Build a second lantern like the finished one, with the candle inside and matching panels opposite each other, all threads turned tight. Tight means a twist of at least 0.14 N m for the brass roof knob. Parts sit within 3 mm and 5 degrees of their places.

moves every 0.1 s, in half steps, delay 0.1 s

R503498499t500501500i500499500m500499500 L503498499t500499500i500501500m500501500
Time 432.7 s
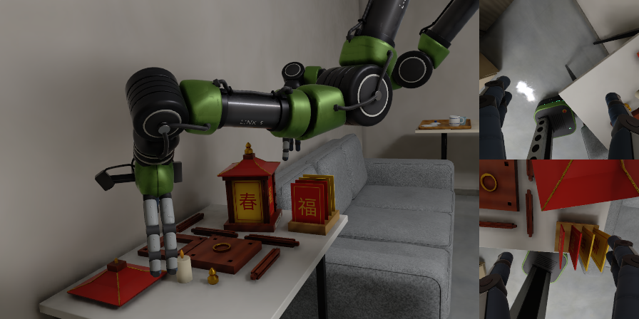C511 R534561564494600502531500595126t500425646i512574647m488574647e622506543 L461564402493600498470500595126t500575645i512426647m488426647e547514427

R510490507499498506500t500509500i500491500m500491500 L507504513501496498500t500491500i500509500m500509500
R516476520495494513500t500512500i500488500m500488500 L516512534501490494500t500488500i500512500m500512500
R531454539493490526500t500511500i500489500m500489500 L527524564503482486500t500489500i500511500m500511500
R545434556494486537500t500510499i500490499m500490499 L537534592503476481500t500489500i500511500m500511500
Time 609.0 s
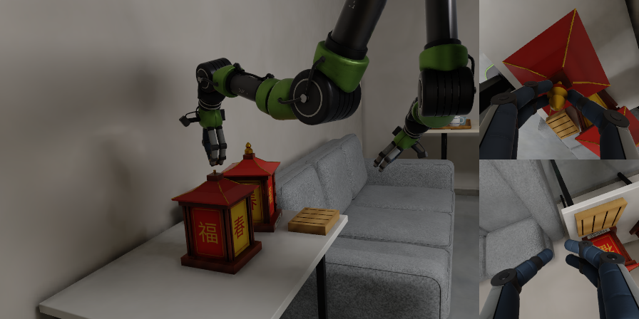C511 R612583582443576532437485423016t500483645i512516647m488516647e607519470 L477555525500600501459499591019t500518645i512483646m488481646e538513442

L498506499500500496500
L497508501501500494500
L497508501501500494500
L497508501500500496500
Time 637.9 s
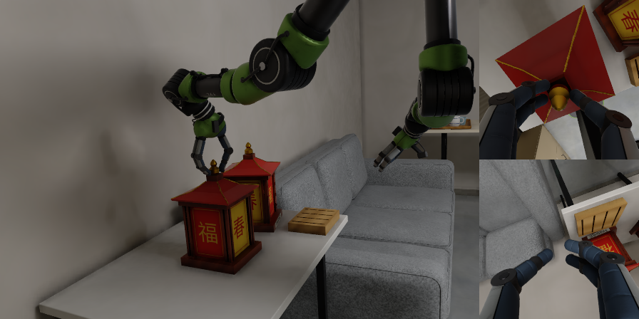C511 R612583582443576532437485423016t500483645i512516647m488516647e607519470 L477561525499600500578501562028t500523646i512478647m488477648e523501452

L501498498501378498500t500500499m500500499
L501498498500378500500t500499500m500501500
L501498498502380501500t500499500m500501500
L503498499502380501500m500501500
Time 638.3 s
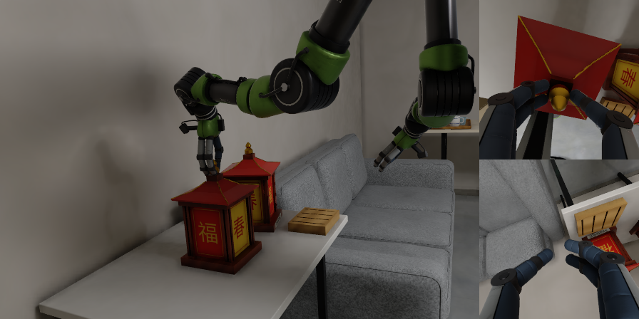C511 R612583582443576532437485423016t500483645i512516647m488516647e607519470 L476561525500600499517501598028t500523646i512478647m488478647e531510444

L503498499502390501500
L501498498502406501500
L501498498502434501500
L500498500502462501500
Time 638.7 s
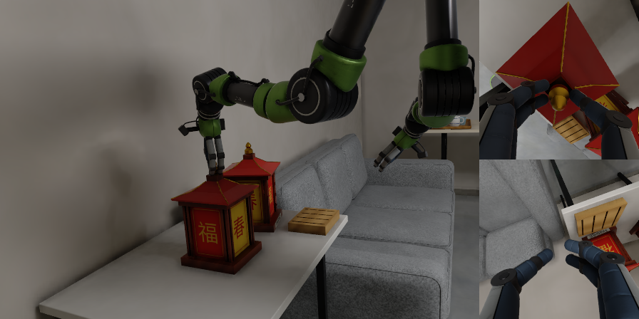C511 R612583582443576532437485423016t500483645i512516647m488516647e608519470 L476561525500600500461500592028t500523646i512478647m488478647e537513442

hold
hold
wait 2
L502498496500502500500t500494500i500506500m500506500
L502498496500504500500
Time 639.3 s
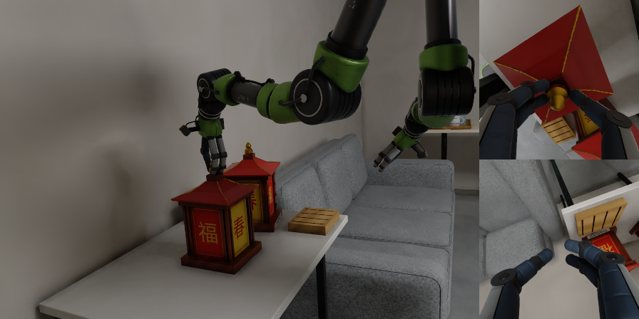C511 R612583582443576532437485423016t500483645i512516647m488516647e607519470 L476561525500600500455500589027t500523646i512478647m488478647e538513442

L502498496500508500500t500494500i500506500m500506500
L502500496500512500500t500498499i500502499m500502499
L503500499500526500500t500495498i500504498m500504498
L503500499500544500500t500493497i500505498m500505498
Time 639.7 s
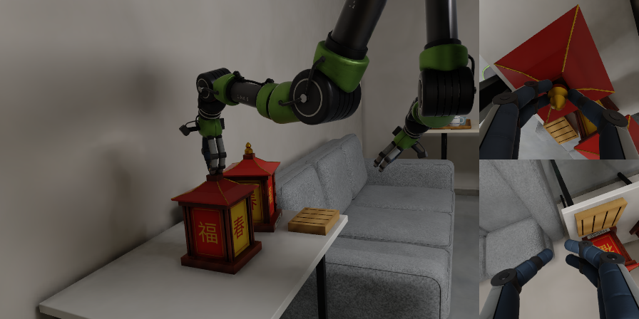C511 R612583582443576532437485423016t500483645i512516647m488516647e607519470 L476561525500600500459500591021t500520646i512482647m488482647e537513442

L504498497498578499500
L504498497498608499500
L504498497500630500500
L503498499503640499500
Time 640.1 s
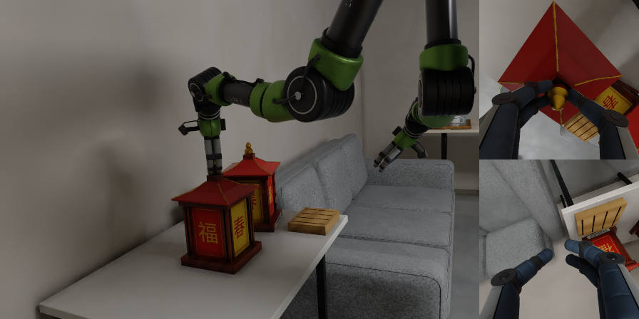C511 R612583582443576532437485423016t500483645i512516647m488516647e607519470 L477561525500600498505502600019t500519645i512483647m488483647e532510444

L501498498503644499500
L501498498501644498500
L504498497501644498500
L504496497501640498500
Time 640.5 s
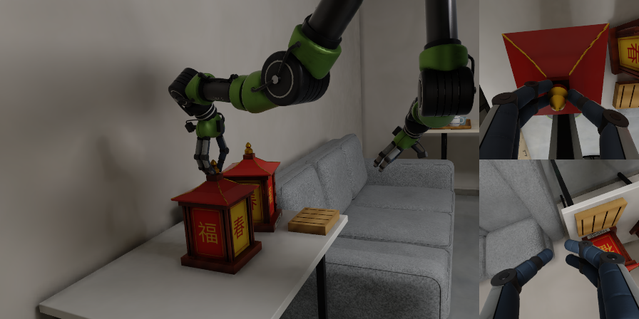C511 R612583582443576532437485423016t500483645i512516647m488516647e607519470 L477562525499600499578501562019t500518645i512483647m488483647e522499453

L505496496499622497500
L505496496499596497500
L505496496499560497500
hold
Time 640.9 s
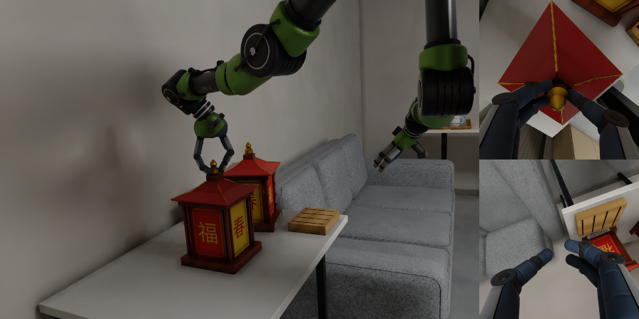C511 R611583582443576532437485423016t500483645i512516647m488516647e607519470 L477561525500600499600500499019t500518645i512483647m488483647e516487462

L502496496500510500500
hold
hold
hold
